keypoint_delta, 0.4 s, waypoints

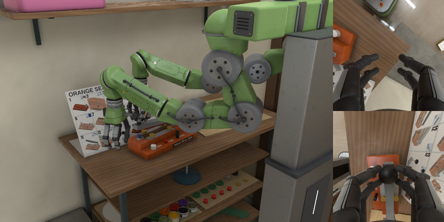R -126 552 1261, -7 100 -7, -67 0 74, 28, tips 19 -22 146, 18 22 146, -18 23 146, -18 -23 146. L -189 563 1053, 0 100 0, -33 0 -94, 43, tips 19 30 146, 18 -29 147, -18 -30 146, -18 30 147. Base. Camera 716, 0 38 92, 100 1 0

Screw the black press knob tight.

R501500500503500498494499501t500499500i500501500m500501500r500499500 L501500501498499494500500503t500500500i500500500m500500500r500500500 B500500500
